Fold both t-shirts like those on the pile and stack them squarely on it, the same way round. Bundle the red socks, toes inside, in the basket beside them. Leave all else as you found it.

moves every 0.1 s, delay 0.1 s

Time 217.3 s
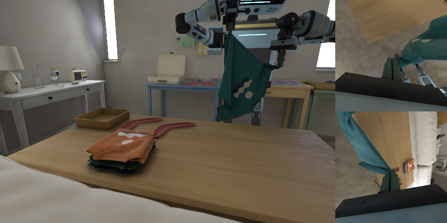C515 R582472522482581444475441423002e524448580 L645514501495600495438501579002e723470508

R508492497497500501500e506490497 L497512501502517497500
R507493497497500501500e506487499 L497512500502517497500
R507494498e505487500 L498511501501515498500
R506495499498500500500e506489500 L498509501501512499500
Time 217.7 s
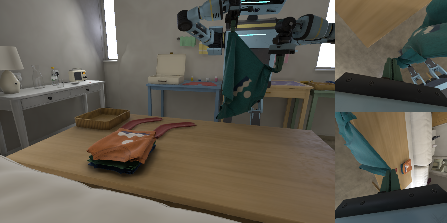C515 R585469520480578440476437426002e527443578 L643520501499600499464500593002e720473507

R505495499 L499506500501509499500
R503497499499500500500 L499504500501506499500
L499503501500503499500
hold
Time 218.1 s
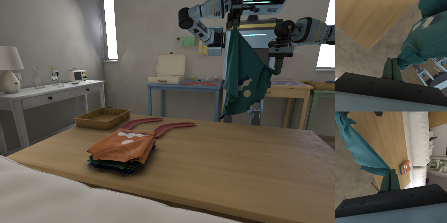C515 R587467520480577439476436427002e528441578 L643522501500600500475500597002e719474507

L500500500
hold
hold
hold
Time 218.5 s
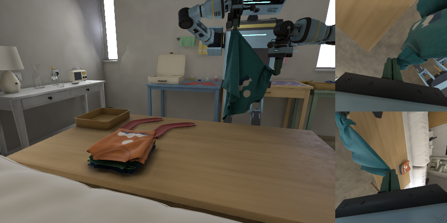C515 R587467520480577439476436427002e528441578 L643522501501600500475500597002e719474507

hold
hold
hold
hold
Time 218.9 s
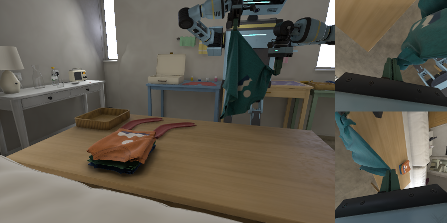C515 R587467520480577439476436427002e528441578 L643522501501600500475500597002e719474507

hold
hold
hold
hold
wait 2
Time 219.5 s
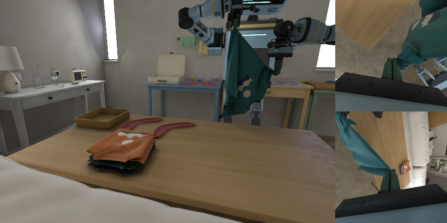C515 R587467520480577439476436427002e528441578 L643522501501600500475500597002e719474507

hold
hold
hold
hold
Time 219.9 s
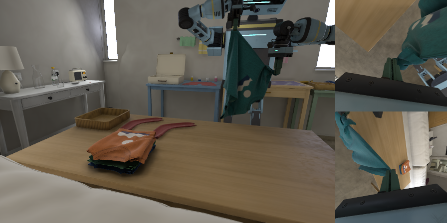C515 R587467520480577439476436427002e528441578 L643522501501600500475500597002e719474507

hold
hold
hold
hold
hold
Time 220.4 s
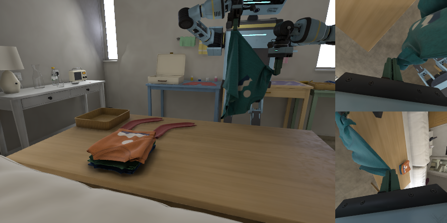C515 R587467520480577439476436427002e528441578 L643522501501600500475500597002e719474507

hold
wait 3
R497503501501500500500 L501498500500501500500
R493506502502500500500 L502495499
R488511504504500499500 L503491499
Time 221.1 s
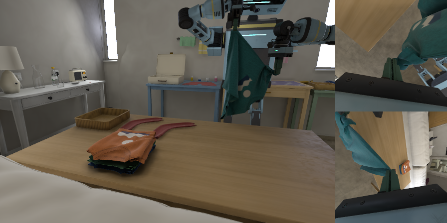C515 R587468520480577439476436427002e527441578 L643522501501600500476500597002e719474507

R485514505505500498500 L504489499
R485515504505500498500 L504489498
R486516504506500498500 L504488498
R487517504506501498500 L504488498
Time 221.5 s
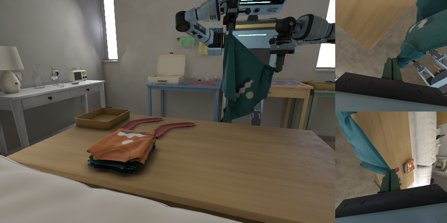C515 R581473522482581445475442423002e523446582 L644518501500600500476500597002e720472507

R488517504506500498500 L504488499
R489517503506500499500 L503488499500501500500
R490517503506500499500 L502488499
R492518502506500498500 L502488499
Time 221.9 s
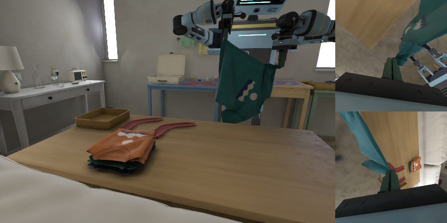C515 R575482523484587454473451417002e519452585 L646512500500600500477500597002e721469507

R494519502506500498500 L502487499
R494519502507501498500e497506503 L501487500499500501500
R495519502507500498500 L501487500
R496519501507500498500 L501487500499500501500
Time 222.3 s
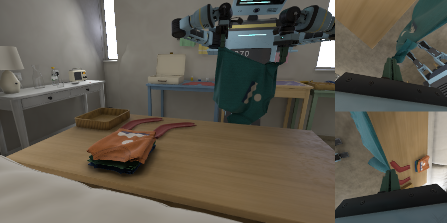C515 R572490524487592463471460413002e517455587 L647506500499600499477501597002e722466508

R496521501507500497500 L501488500498500500500
R496521501507500497500 L501487499498500500500
R496520501507500498500 L501487500
R498519501506500499500 L501489500499500500500
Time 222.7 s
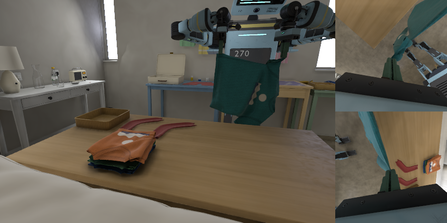C515 R571498525491595471470470409002e517459586 L647501500499600497476503597002e722464508

R499516500505500499500 L501490500e501491501
R499512500504500499500 L500492500499500500500
R500507500502500499500 L500495500
R500504500501500499500 L500498500
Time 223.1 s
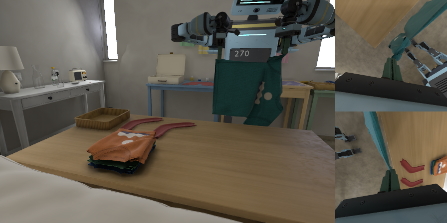C515 R570506525493598479470478407002e517462585 L647496500498600496476504597002e722461508

hold
hold
hold
hold
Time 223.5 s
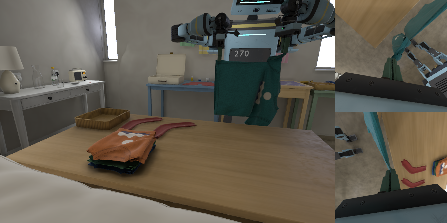C515 R570506525493598480470479407002e517463585 L647496500498600496476504597002e722461508

hold
hold
hold
hold
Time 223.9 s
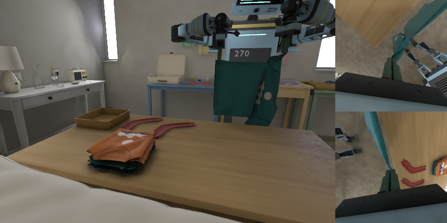C515 R570506525493598480470479407002e517463585 L647496500498600496476504597002e722461508

hold
hold
hold
hold
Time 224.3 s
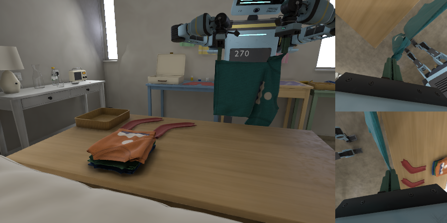C515 R570506525493598480470479407002e517463585 L647496500498600496476504597002e722461508

hold
hold
hold
hold
hold
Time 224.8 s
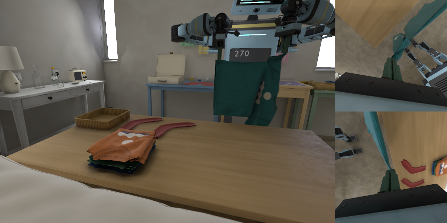C515 R570506525493598480470479407002e517463585 L647496500498600496476504597002e722461508

hold
hold
hold
hold
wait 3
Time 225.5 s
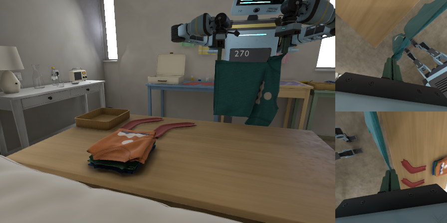C515 R570506525493598480470479407002e517463585 L647496500498600496476504597002e722461508

hold
hold
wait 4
R500502500 L500502500
R500508500501500500500e499511495 L500508499e499515495
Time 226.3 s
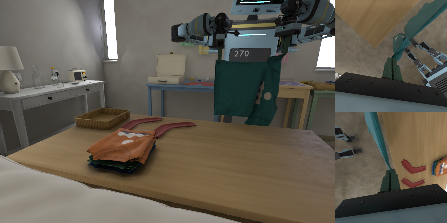C515 R570506525493598480470479407002e517463585 L647496500498600496476504597002e722461508

R500515500502500500500e497525491 L500515499501500500500e497528491
R500521500e496535488 L500521499e495536487
R500520499500500500500e495537489 L500519499500500500500e495536487
R500525501e496540489 L500524500e495540488
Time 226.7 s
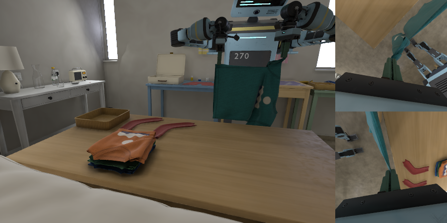C515 R570513525494598482470481407002e516472582 L647503499498600497476503597002e721471505

R500525501e497539491 L500525500e495538490
R500522500e498533492 L500522500e496533492
R500518500e498528493 L500518500e496527493
R500515500e498525493 L500515501e496524493
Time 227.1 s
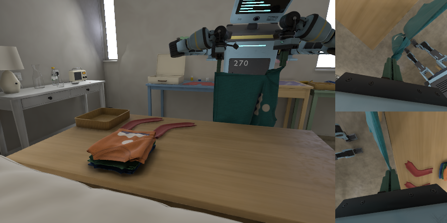C515 R570524525494598482469481407002e514489578 L647514499498600497476503597002e719488500

R500519500e499528493 L501519501e496527494
R500519500e499528494 L501519500e497526495
R500517500e499525495 L500517500e498521495
R500516500e499524495 L500516500e498518495
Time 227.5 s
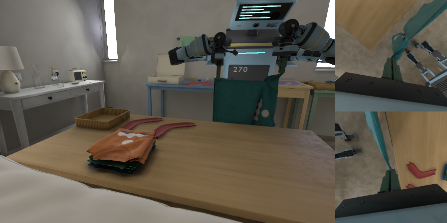C515 R570533525494598482469480407002e513503575 L647522499498600497476503597002e717501497

R500518500e500526495 L500518500e499520496
R500517500e500524496 L500517500e500518497
R500516500e500522497 L500516500e500516497
R500515500499500500500e500520497 L501515500e500515497
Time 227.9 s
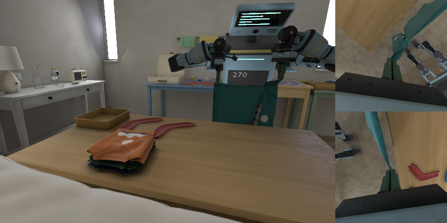C515 R570540525493598482470480407002e513514573 L647530499498600497476503597002e717509496

R500517500e499522497 L501517500499500500500e500517497
R500519500e500525496 L500519500e500520497
R500519500e501525496 L500519500e499520497
R500519500e501524496 L500518500e500518497
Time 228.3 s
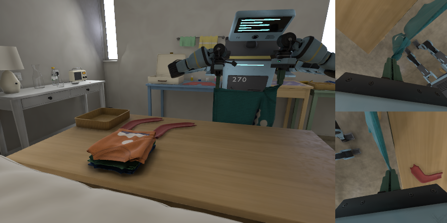C515 R570547525493598481469480407002e513521572 L647537499498600496476504597002e717515495

R500519500e501525496 L500518500e500519497
R500517500e501524496 L500517500e499518497
R500512500e501521495 L500512500e499515497
R500507500e502515496 L500507500499501500500e499509497
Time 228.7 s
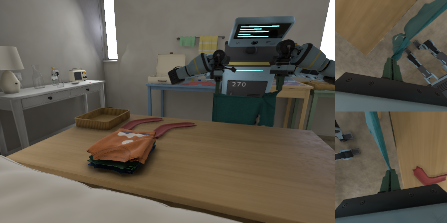C515 R570555525493598481469480407002e514532570 L647545499498600496476504597002e717523494

R500502500499500501500e502507497 L500502500
hold
hold
hold
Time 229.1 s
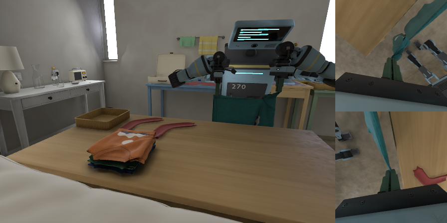C515 R570556525493598480470478407002e514536569 L647546499498600495477504597002e716525493

hold
hold
hold
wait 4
R499505500501500499500 L500505500500499500500e503501500
